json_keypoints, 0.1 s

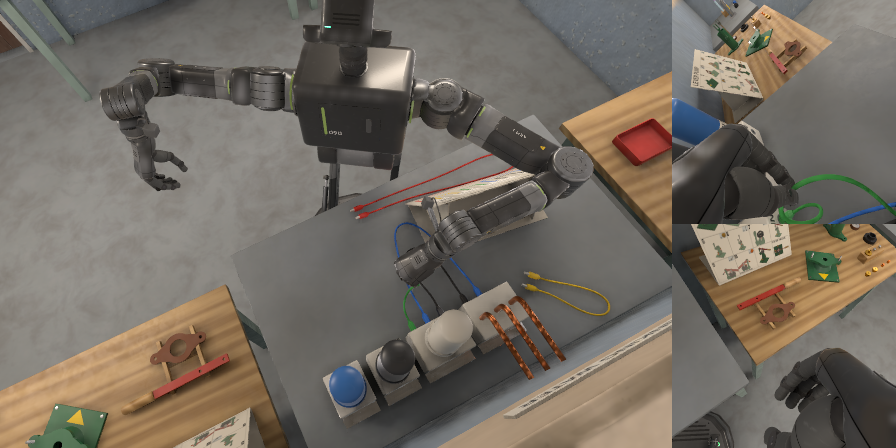R 276 -409 1203, -22 42 -88, 84 -38 -39, 28, tips 15 25 124, 21 69 125, 4 68 125, -12 69 122, -28 71 110. L 391 197 1050, -2 5 -100, -56 83 5, 0, tips 14 -41 126, 16 -55 127, 6 -45 63, -10 -43 56, -22 -41 51. Base. Camera 740 132 2089, -40 -13 -91, -17 98 -6
{"right": {"points": [302.5, -459.9, 1308.3, 256.1, -400.1, 1212.1, 296.3, -418.4, 1193.4], "thumb": [14.6, 25.3, 124.4], "index": [20.8, 68.5, 125.2], "middle": [3.7, 68.0, 125.3], "ring": [-12.5, 69.1, 121.7], "little": [-28.0, 70.9, 109.5]}, "left": {"points": [394.1, 191.7, 1169.9, 385.9, 205.5, 1050.5, 397.0, 188.9, 1049.5], "thumb": [14.1, -40.7, 125.8], "index": [16.1, -55.4, 126.6], "middle": [6.2, -44.8, 62.8], "ring": [-10.4, -42.7, 55.9], "little": [-21.9, -41.5, 50.7]}, "base": [0.0, 0.0, 0.000]}

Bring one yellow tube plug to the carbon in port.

{"right": {"points": [302.4, -459.8, 1308.3, 256.1, -400.0, 1212.1, 296.4, -418.4, 1193.3], "thumb": [14.6, 25.4, 124.4], "index": [20.8, 68.9, 125.2], "middle": [3.7, 68.0, 125.4], "ring": [-12.4, 69.2, 121.6], "little": [-28.0, 71.1, 109.5]}, "left": {"points": [394.9, 190.4, 1170.5, 386.0, 204.2, 1051.2, 397.1, 187.6, 1050.1], "thumb": [20.9, -89.4, 97.2], "index": [26.6, -7.7, 94.3], "middle": [6.2, -44.6, 62.5], "ring": [-10.6, -42.9, 55.8], "little": [-21.4, -41.1, 51.2]}, "base": [0.2, 0.0, 0.000]}
